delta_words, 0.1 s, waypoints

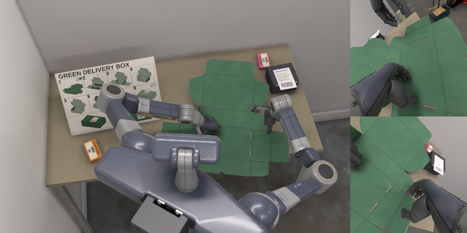R 312 1633 974, -2 95 -32, 5 32 95, 45, tips 15 21 124, 21 79 126, 4 83 125, -12 82 122, -27 83 109. L 61 1718 984, -10 99 -4, -92 -11 -38, 51, tips 15 -13 124, 21 -78 125, 4 -80 125, -12 -81 122, -27 -83 109. Base. Camera 2539, -4 84 54, 100 5 0

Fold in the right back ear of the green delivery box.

R right 21 down 9 away 23 tipaway 1 close 12t500503499i500496499m500495499r500500500l500500500 L left 3 down 10 near 1 tipnear 1 tipleft 2 open 5t500500500i502490501m499497501l500499500 B500501500
